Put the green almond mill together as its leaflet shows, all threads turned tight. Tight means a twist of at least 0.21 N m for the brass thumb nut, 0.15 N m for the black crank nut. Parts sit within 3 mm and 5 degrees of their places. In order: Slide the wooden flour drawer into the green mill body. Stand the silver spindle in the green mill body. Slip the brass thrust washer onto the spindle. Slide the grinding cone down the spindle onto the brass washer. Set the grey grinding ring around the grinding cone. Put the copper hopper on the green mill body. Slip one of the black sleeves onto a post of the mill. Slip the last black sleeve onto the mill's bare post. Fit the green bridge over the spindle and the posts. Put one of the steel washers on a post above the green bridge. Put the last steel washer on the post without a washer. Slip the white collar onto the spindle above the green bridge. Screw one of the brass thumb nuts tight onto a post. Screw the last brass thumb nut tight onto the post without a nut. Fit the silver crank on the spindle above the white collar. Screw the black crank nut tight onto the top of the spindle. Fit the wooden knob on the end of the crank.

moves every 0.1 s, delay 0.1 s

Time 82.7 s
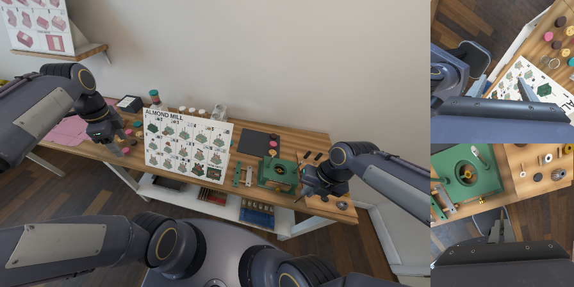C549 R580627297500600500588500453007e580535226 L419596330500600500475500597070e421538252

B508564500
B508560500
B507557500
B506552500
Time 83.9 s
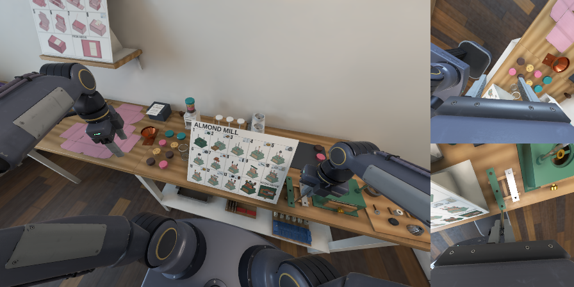C549 R580627297500600500588500453007e581535226 L420596330501600500475500597070e422538252

hold
hold
hold
hold
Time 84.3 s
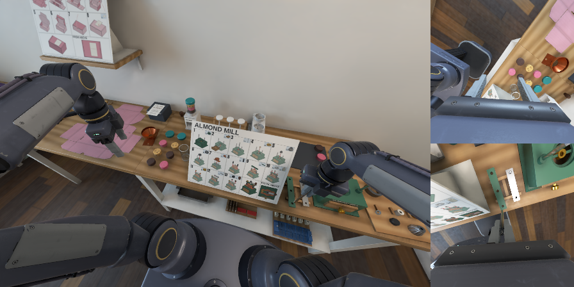C549 R580627297500600500588500453007e580535226 L419596330500600500475500597070e421538252

R510494502500502500500
R523488505500505500500
R538483508500510500500
R550481511500515500500
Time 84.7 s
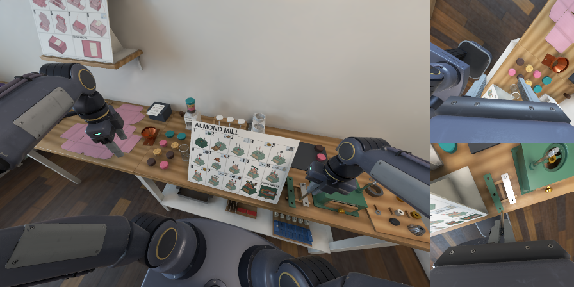C549 R586624299500600500586500449007e580535227 L419596330500600500475500597070e421538252

R559479513500520500500
R561480514500522499500
R561484514500522499500
R560489514500521499500
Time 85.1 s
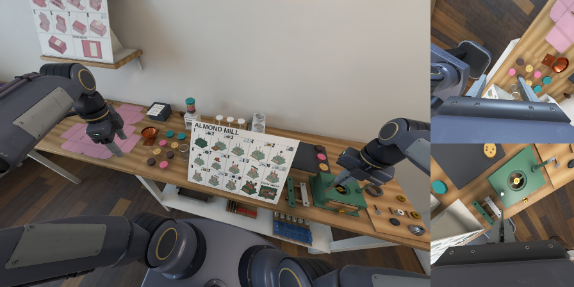C549 R611616304499600500568500427007e580534234 L419596330500600500475500597070e421538252

R553499512500517499500
R544508510501512499500
R529513506501507500500
R515512503
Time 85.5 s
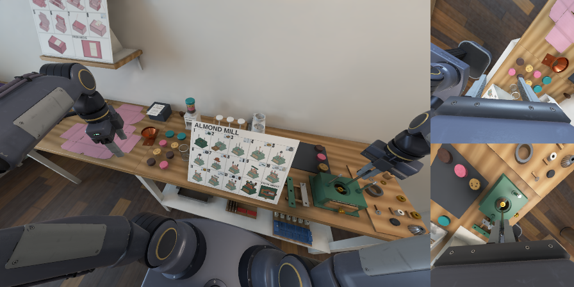C549 R631616308500600500550500414007e583536249 L419596330500600500475500597070e421538252

R505508501500501499500
R501503499500501499500
hold
R499499499
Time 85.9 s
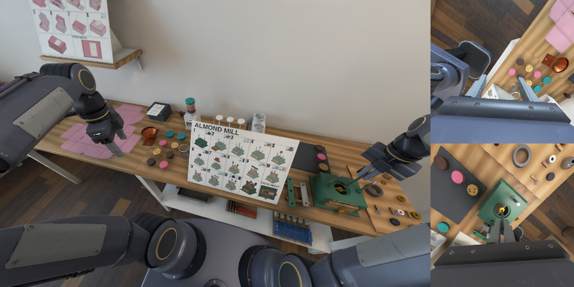C549 R634619309500600500548500412007e585537253 L419596330500600500475500597070e421538252

hold
hold
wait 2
R499504499
R498509499
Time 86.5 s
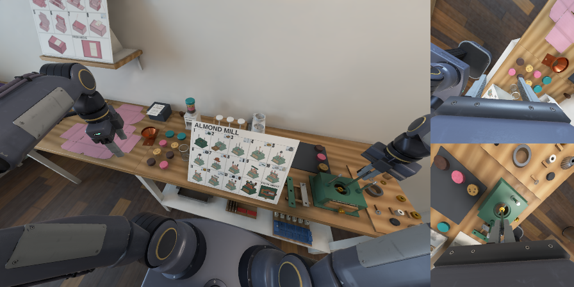C549 R634619309500600500548500412007e584537253 L419596330500600500475500597070e421538252

R498512499
R498510499
R499508498
R500506498
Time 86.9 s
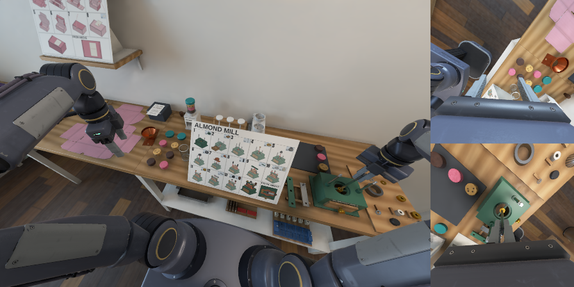C549 R633624309500600500548500412007e585537254 L419596330500600500475500597070e421538252

R500506499
R500505499
R499503499
hold
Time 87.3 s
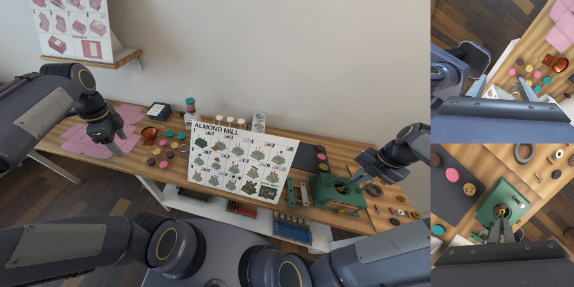C549 R633627309500600500548500412007e585538255 L419596330500600500475500597070e421538252

hold
R500501499500499501519
hold
hold
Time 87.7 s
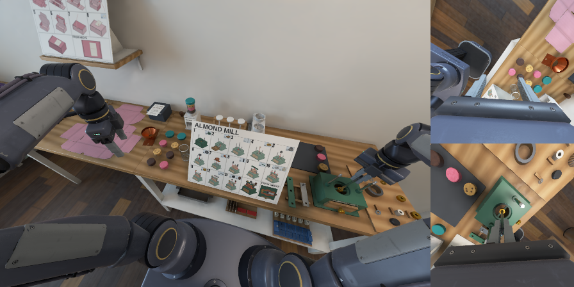C549 R633627309500600500549500413007e585538255 L419596330500600500475500597070e421538252

hold
hold
hold
hold
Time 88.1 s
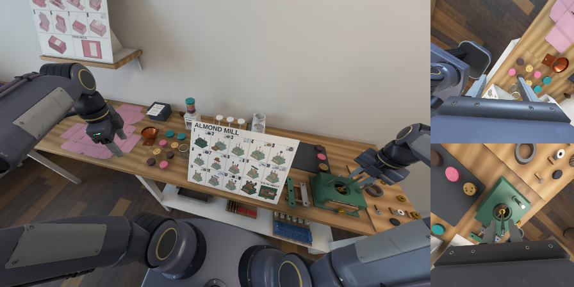C549 R633627309500600500549500413026e585538255 L419596330500600500475500597070e421538252

hold
hold
hold
hold
